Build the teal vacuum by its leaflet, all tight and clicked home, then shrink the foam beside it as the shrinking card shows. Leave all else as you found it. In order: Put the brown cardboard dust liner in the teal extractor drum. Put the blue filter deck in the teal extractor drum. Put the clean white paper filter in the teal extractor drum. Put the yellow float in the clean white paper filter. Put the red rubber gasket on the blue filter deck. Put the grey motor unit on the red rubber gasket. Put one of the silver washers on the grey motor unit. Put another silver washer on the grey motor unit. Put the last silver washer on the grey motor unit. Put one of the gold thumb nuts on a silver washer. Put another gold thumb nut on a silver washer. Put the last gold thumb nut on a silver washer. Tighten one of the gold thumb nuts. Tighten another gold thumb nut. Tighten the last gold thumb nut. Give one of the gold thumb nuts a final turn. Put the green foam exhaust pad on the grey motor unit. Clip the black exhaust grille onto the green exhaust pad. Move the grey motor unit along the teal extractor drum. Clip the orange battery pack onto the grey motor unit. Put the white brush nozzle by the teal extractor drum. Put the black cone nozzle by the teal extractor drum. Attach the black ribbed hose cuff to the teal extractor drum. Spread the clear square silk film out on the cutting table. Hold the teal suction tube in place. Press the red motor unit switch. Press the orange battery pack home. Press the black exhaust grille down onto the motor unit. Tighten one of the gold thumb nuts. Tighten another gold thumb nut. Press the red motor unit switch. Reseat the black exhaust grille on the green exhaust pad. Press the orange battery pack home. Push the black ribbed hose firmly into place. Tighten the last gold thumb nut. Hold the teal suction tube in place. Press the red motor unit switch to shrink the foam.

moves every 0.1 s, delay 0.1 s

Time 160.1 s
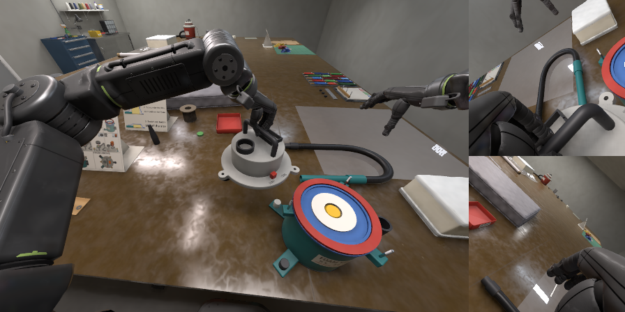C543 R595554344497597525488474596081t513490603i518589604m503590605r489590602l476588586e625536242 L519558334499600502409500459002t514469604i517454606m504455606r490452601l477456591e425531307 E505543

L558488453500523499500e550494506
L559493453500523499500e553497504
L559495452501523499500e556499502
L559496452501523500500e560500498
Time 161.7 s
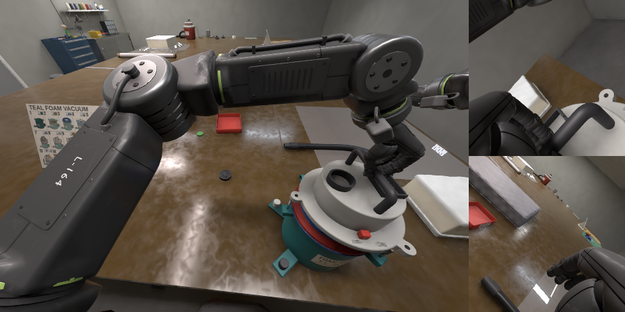C543 R595554345496597525488474596081t513490603i518589604m503590605r489590602l476588586e625536243 L566557299501600503402500520001t514468604i517454606m504455606r490452601l477456591e469524304 E505543

hold
hold
L498496499
hold
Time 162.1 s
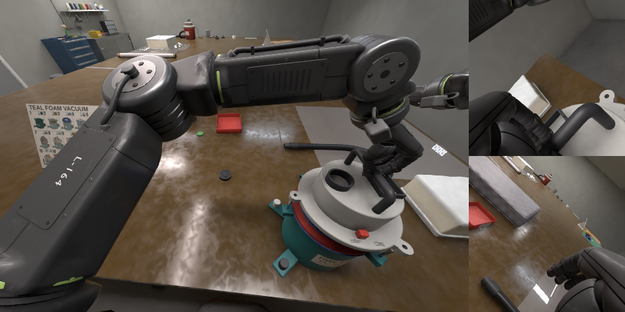C543 R595554345497597525488474596081t513490603i518589604m503590605r489590602l476588586e625536243 L566557299501600503402500520001t514468604i517454606m504455606r490452601l477456591e469524304 E505543

Lt501467480i498524487r501503499l500500501
hold
E492500
Lm500512493l500502499 E468500
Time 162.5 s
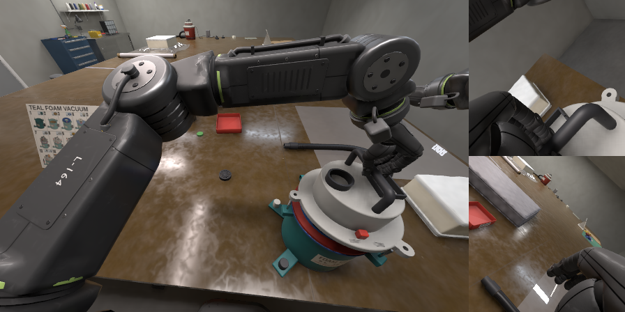C543 R594554345496597525487474596081t513490603i518589604m503590605r489590602l476588586e625536243 L566557299501600503402500520001t513469604i518454606m504455606r490451602l477455592e469524304 E504543

E439500
E418500
Lm501510494r500503499l501501500 E417500
E439500
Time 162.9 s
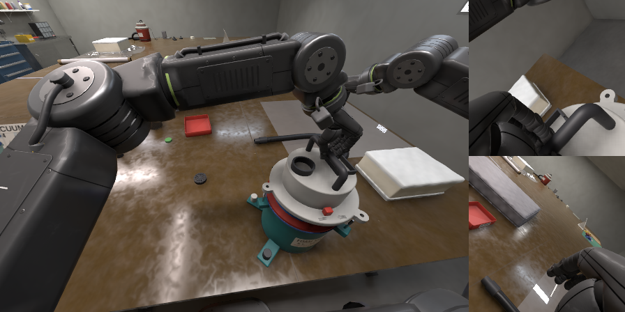C543 R562554365490597524464474590081t513490603i518589604m503590605r489590602l476588586e617536274 L546557314500600503400500495001t513469604i518454606m502455606r490452601l477456591e451524294 E490543

hold
hold
hold
hold
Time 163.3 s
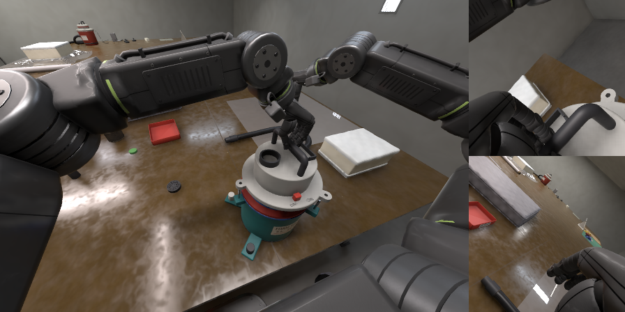C543 R539554373486597522450474583081t513490603i518589604m503590605r489590602l476588586e608536293 L531557320499600503402500478001t513469604i518454606m502455606r490452602l477456592e441524286 E480543

hold
hold
L498497498500499500500e501496498
L497497498e500494497
L496497498500498500500e499494497
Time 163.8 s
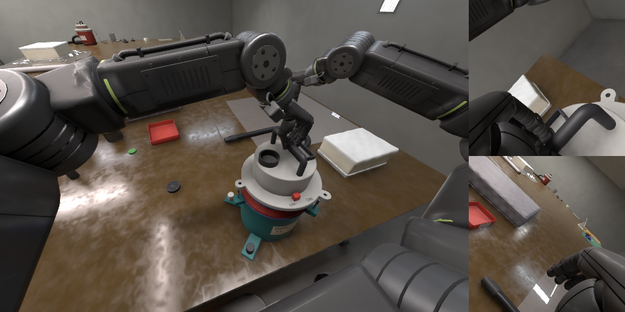C543 R539554373486597522450474582081t513490603i518589604m503590605r489590602l476588586e608536293 L531557320499600503403500478001t513469604i518454606m502455606r490452602l477456592e441523285 E480543

L496497498500498500500e499494497
Le500494497
hold
L499496498
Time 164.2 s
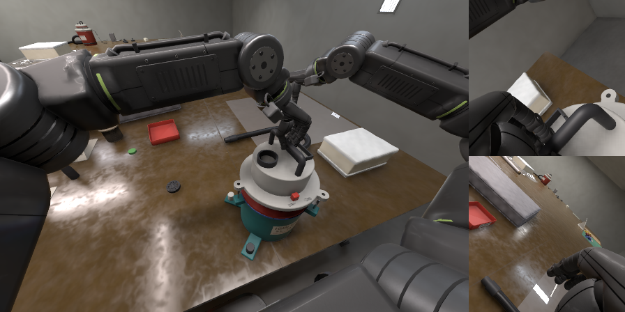C543 R539554373486597522450474582081t513490603i518589604m503590605r489590602l476588586e608536293 L530558321499600503403500476001t513469604i518454606m502455606r490452602l477456592e440522284 E480543

hold
hold
hold
Ll500502499
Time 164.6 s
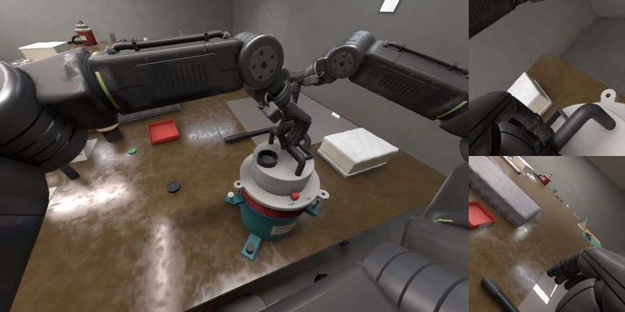C543 R539554373486597522450474582081t513490603i518589604m503590605r489590602l476588586e608536293 L530558321499600503403500476001t513469604i518454606m502455606r490452602l477456592e440521284 E480543

L498496497
hold
hold
L498496498
